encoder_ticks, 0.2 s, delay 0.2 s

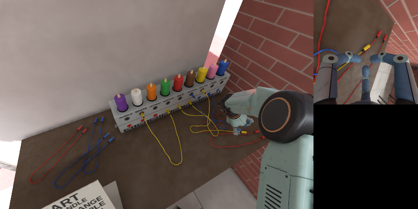R joints -15 45 88 123 -47 2, 591 17 65, 27 -54 -80, -59 -75 30, 24, tips 0 -20 132, 17 10 133, -17 10 133. Torso joints 270. Base. Head 30 51. Camera 38 248 714, 54 32 -78, 51 -86 0
1873,2563,3044,3443,1508,2069,24,0,-20,132,17,10,133,-17,10,133,270,0,0,2048,2394,2628

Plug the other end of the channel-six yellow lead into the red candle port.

1918,2608,3001,3432,1532,2051,24,0,-21,133,18,11,133,-18,10,132,270,0,0,2048,2394,2628
